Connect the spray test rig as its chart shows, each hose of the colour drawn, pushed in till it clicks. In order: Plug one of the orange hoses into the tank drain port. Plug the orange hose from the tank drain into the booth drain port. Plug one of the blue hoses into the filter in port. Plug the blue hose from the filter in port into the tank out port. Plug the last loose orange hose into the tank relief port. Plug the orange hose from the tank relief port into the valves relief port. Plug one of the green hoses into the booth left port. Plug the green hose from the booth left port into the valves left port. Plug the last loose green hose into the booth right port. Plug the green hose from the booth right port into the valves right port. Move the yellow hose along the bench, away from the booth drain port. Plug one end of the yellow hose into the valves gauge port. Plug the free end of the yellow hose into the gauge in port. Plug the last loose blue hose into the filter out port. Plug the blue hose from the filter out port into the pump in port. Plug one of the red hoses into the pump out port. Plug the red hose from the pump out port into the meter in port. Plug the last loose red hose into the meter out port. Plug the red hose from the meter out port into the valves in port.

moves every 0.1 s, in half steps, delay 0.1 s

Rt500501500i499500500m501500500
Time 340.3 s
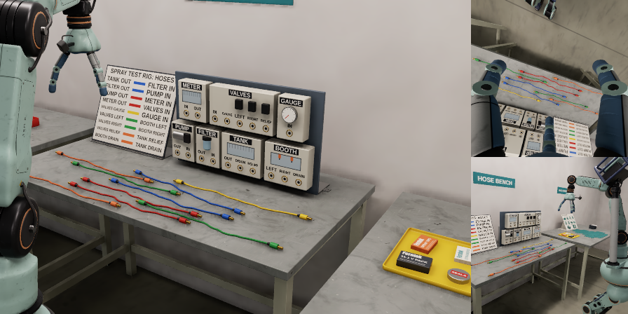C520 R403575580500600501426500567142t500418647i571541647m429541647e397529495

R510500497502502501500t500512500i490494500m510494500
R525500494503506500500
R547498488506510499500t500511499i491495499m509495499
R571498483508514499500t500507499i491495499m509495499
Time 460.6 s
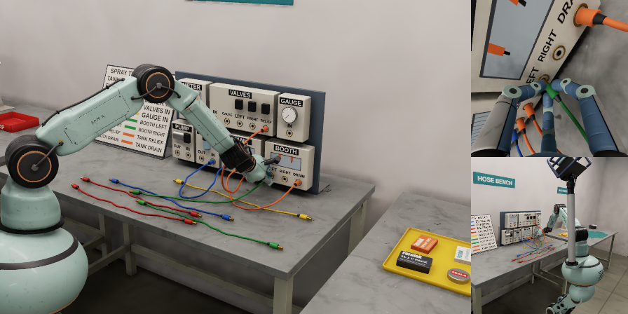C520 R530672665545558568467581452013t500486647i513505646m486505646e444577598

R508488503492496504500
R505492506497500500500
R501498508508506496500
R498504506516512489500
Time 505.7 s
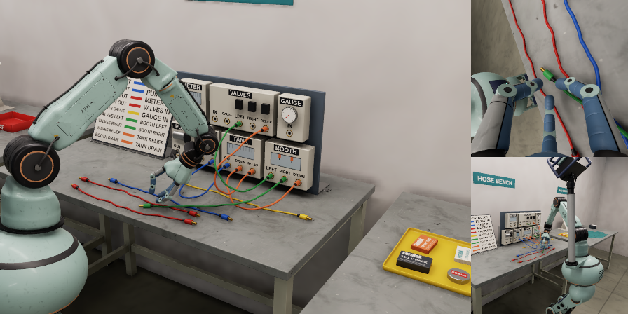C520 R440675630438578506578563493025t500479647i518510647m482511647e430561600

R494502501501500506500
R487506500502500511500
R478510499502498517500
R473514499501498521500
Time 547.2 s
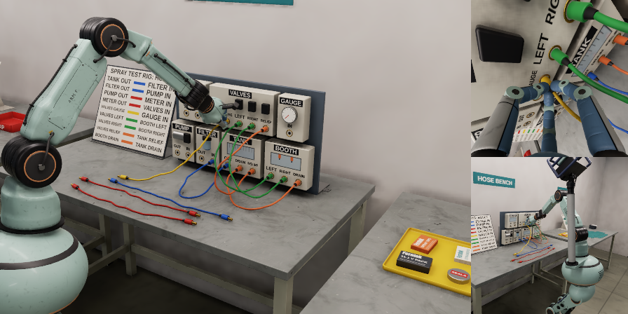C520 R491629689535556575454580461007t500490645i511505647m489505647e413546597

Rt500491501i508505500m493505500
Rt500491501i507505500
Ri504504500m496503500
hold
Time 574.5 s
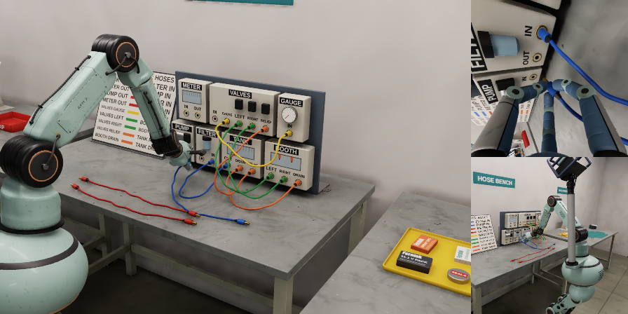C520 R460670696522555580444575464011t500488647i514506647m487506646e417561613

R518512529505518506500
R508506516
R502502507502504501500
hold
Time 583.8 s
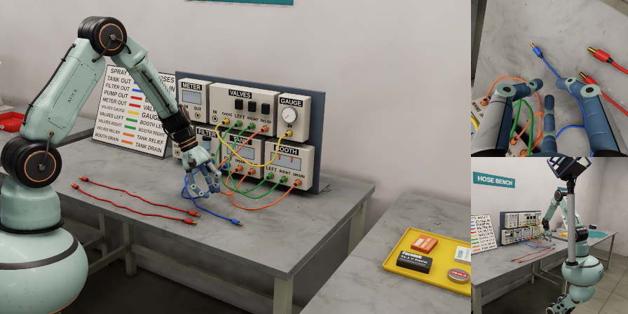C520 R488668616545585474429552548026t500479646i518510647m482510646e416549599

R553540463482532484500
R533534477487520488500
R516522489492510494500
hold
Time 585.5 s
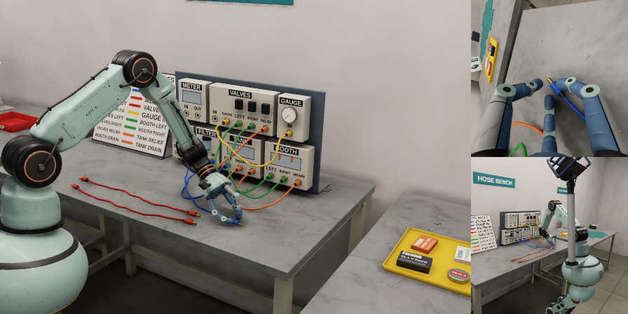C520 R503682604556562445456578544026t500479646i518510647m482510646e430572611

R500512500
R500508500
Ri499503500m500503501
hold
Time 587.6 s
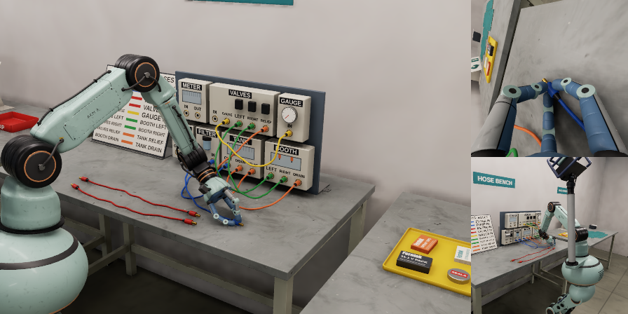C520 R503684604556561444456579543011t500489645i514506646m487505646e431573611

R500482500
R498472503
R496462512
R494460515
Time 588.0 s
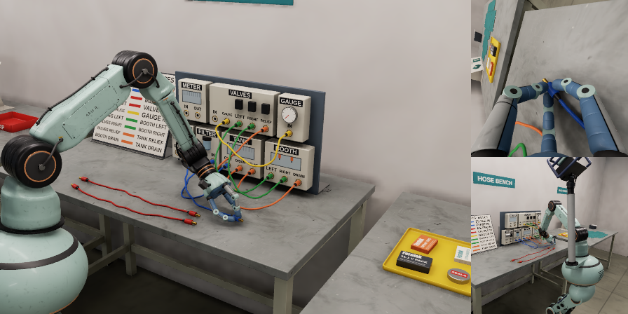C520 R502678606556562445456579543011t500489645i514506646m487505646e429569610

R495470514
R496484509
R499494504
hold
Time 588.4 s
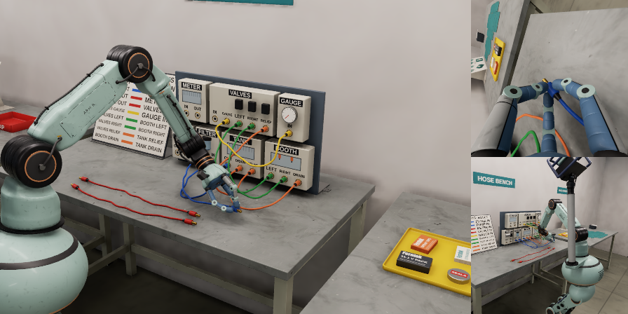C520 R501674608556561444456579543011t500489645i514506646m487505646e426566610

hold
R490492507499494502500
R474484518496484502500
R452470534495470504500
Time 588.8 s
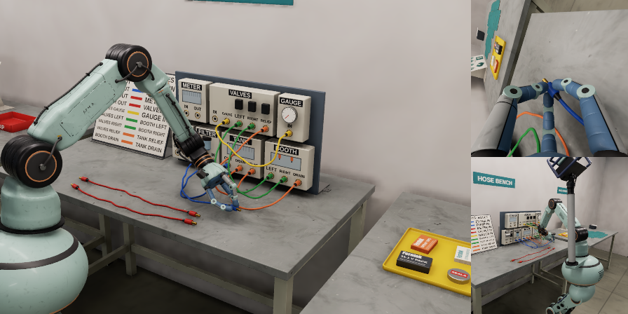C520 R499672609559561447453579540011t500489645i514506646m487505646e424564610

R433460545494458505500
R422456556494452505500
R420458565494448505500
R423468575494444505500
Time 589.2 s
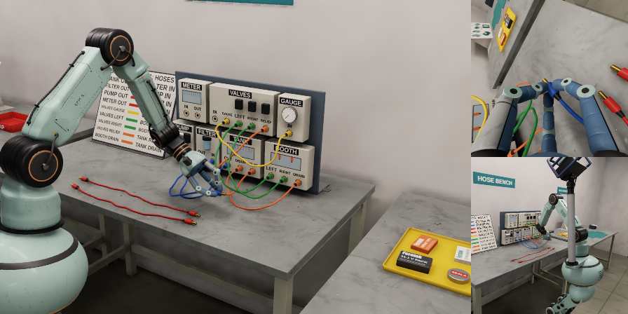C520 R484663622572561467441579517011t500489645i514506646m487505646e410551608

R429482584494444505500
R437494590495446504500
R441500594495448504500
R445506599498450503500
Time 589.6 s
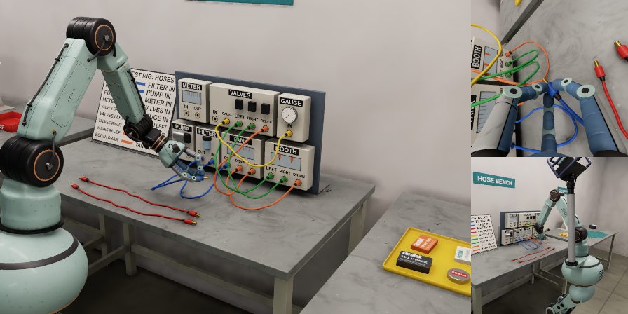C520 R469661642578562495438577488011t500489645i514506646m487505646e400547608

R450512602498452503500
R453514602497454500500
R452514599499454502500
R452516599499456502500
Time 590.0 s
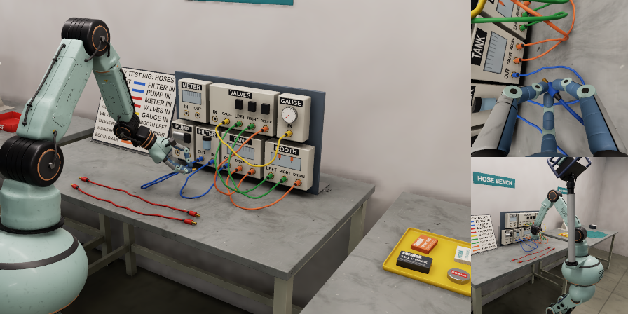C520 R458663665575563521446576465011t500489645i514506646m487505646e397549613

R454516601500456500500
R453516602500456497500
R454516603500458497500
R462516599500462497500
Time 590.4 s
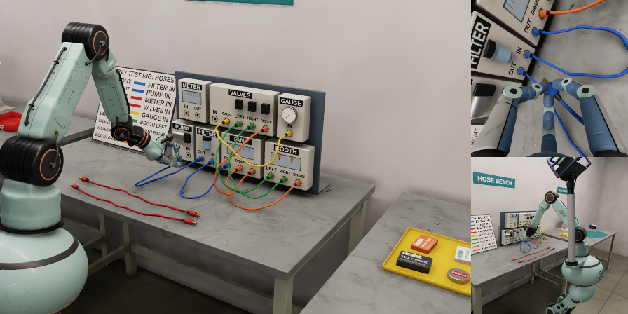C520 R448667687566562542461576449011t500489645i514506646m487506646e395553619

R471516594501466496500
R494518581502472497500
R514520564502480497500
R524518548502488497500
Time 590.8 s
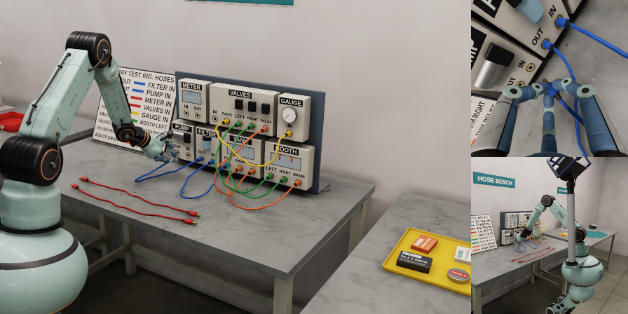C520 R445670705558561555475577442011t500489645i514506646m487506646e396561625

R522512534502492497500
R512506517502496497500
R505502504
hold
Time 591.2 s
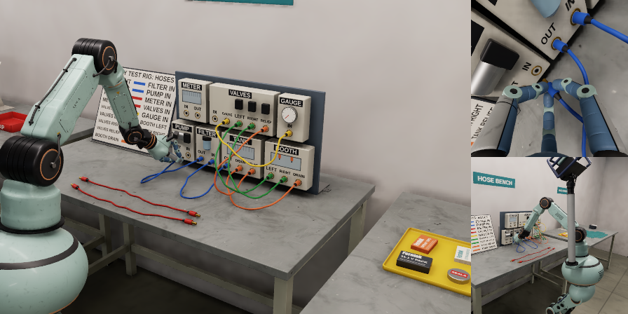C520 R448672710557559557478578442011t500489645i514506646m487506646e398564627

hold
R503500502
R510498510
R514494518499502502500
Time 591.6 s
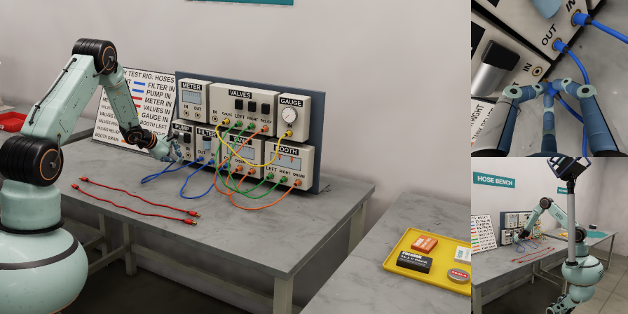C520 R449671711557559557478578442011t500489645i514506646m487506646e398565627

R515494519
R515496519
R512502517
R506506515
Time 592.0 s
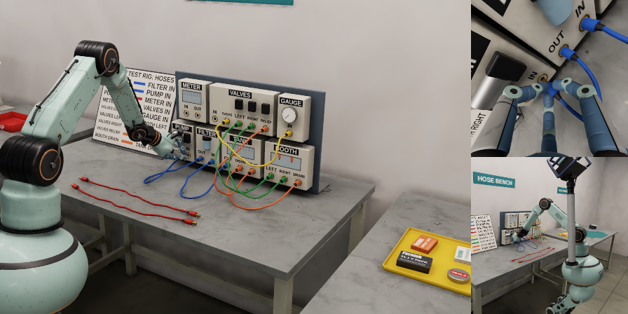C520 R452671715557560556477578441011t500489645i514506646m487506646e399566628

R505500514500498500500
R507494510501498498500
R504496508508504493500
R501502506516510489500t500498502
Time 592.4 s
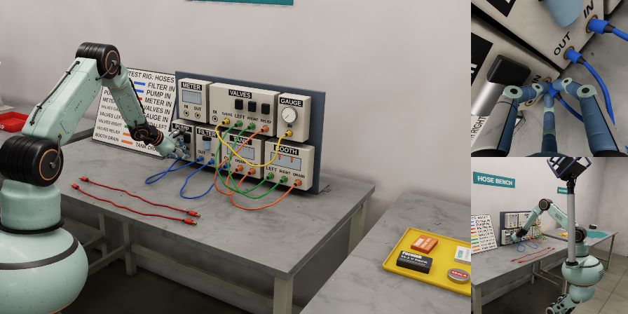C520 R453670717558557557478579443011t500490644i514506646m488507646e399568629

R502506504517502488500t500498502m510496495
R506506502516488489500
R507502500504482498500
R506496502494484505500
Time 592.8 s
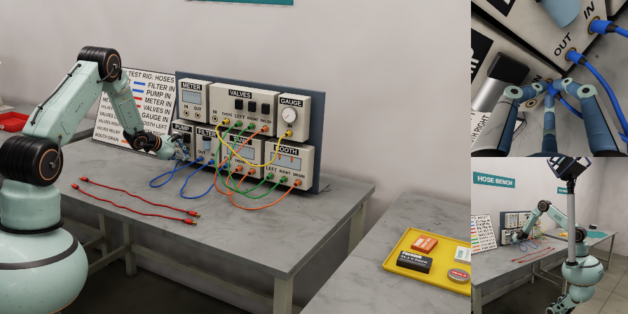C520 R453671717558549565486585449012t500488646i515506646m488507645e401570630

R505494504494496505500
R501498506497510500500
hold
R500498503500504500500
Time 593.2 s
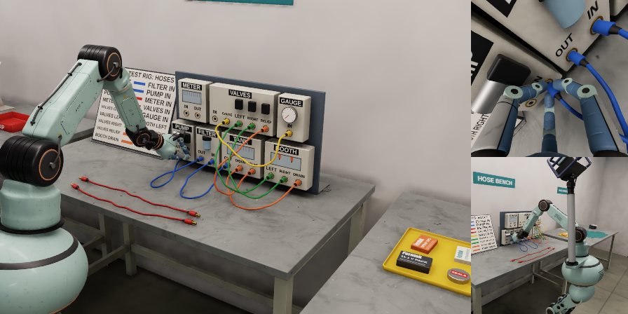C520 R453671718558552562483583446012t500488646i514507646m487507646e400569630

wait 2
Ri491498496m509497496
Ri496499498m504499498
Rt500499500i501500500m499500500
R498502496499498502500t500498500i501501500m499501500
R494504491496496502500
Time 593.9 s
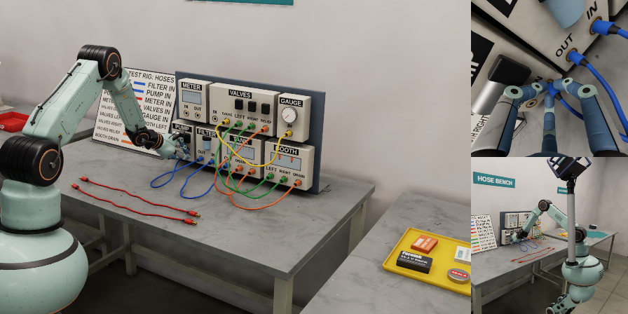C520 R453671717558553562483582446015t500487646i516507647m486507646e400569630

R491504486496496502500
R491504483496496502500
R494504488496496502500
Rt500499500m501499500
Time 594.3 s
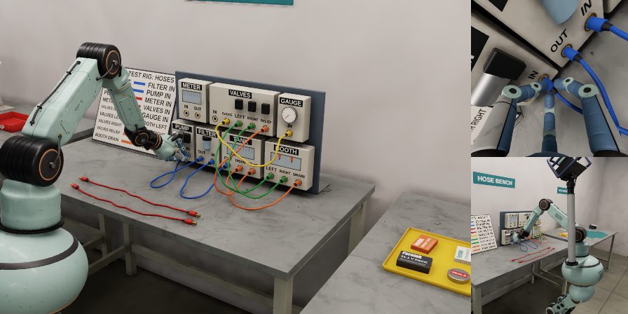C520 R451672714555556562483580443016t500486646i516508647m486508646e400567628

Rt500498500i498500500
Rm500500501
Rt500502500i498500500m500500501
Rt500505500i495498500m503499501
Rm504498500
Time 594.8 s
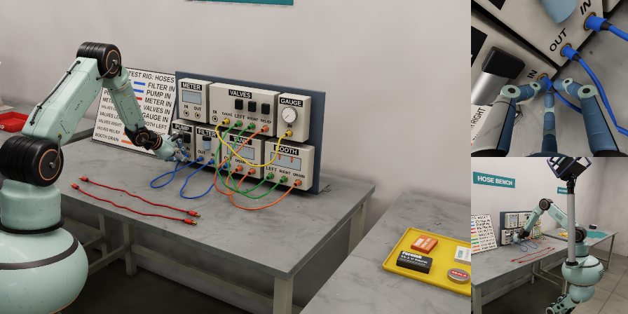C520 R451672714555556562483580443014t500487647i514508647m487507647e401567628

Rt500505500i499500500m505498500
Rt500499500m505497500
Rt500503498i494497497m504497497
Rt500506497i490494495m507496495
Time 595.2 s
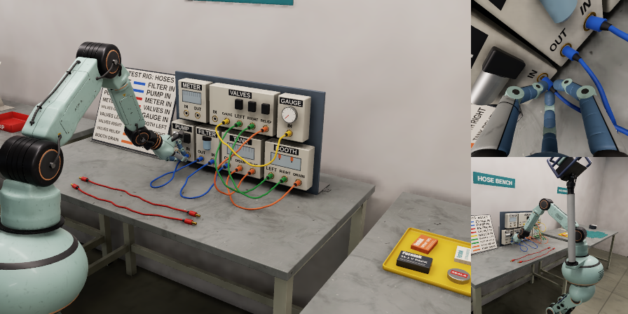C520 R451672714555556562483580443010t500488647i514508647m490506648e400567628

R500498503
R502494507m505497497
R507494510
R512494514t500503498
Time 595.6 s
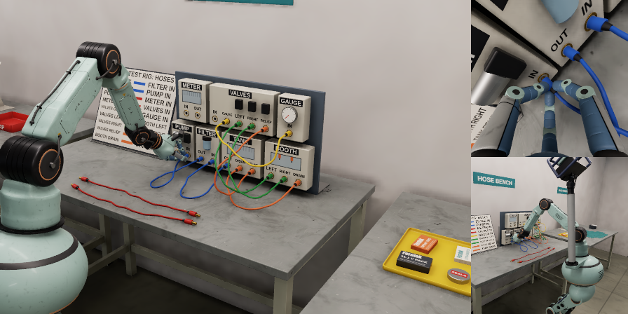C520 R452671715555556562483580442007t500491646i512508647m490506646e401567628

R514496518m506496497
R516498522i492492496
R514498521i493492496
R511496516t500502499i493493496
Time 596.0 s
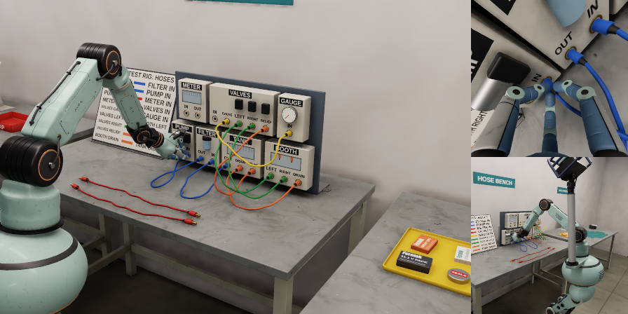C520 R453671717555557562483580442007t500493645i511509647m490508646e401568629

R512498514
R510504513
R505506504
R498504493
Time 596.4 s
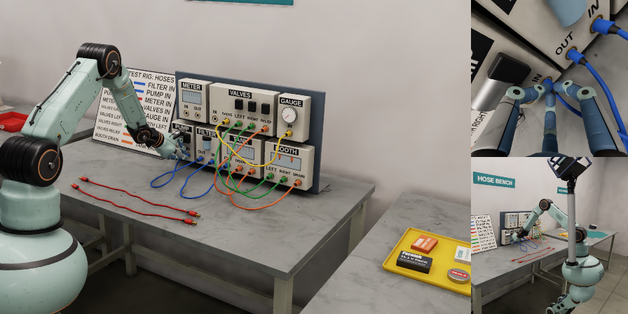C520 R452671716555556562483580442007t500493645i511509646m489507646e401568629

R496502492i493494497
Ri493497497m507497497
R500500497
hold
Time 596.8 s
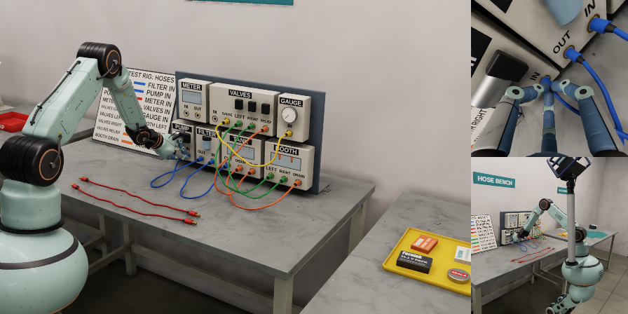C520 R452671716555556562483580443005t500491645i510505646m490505646e401567628

Ri495499498m506499498
Rt500501499i498499499m503499499
Rt500499500i501500500m499500500
Rt500497500i502501500m498501500
Rt500496500i504503500m496503500
Rt500491500i507505500m493506500
Rt500492501i505504500m494505500
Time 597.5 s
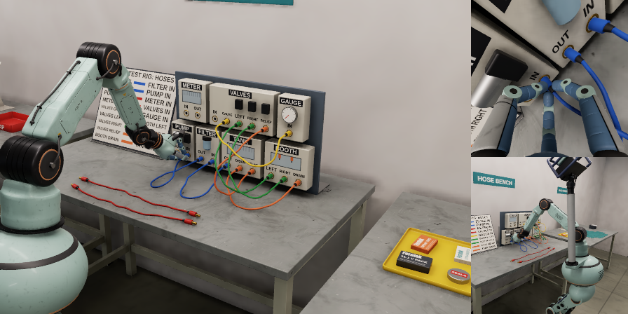C520 R452671715555556562483580443014t500486645i514507646m486507646e401567628

Rt500494501
Rt500497501
hold
hold
R496492495
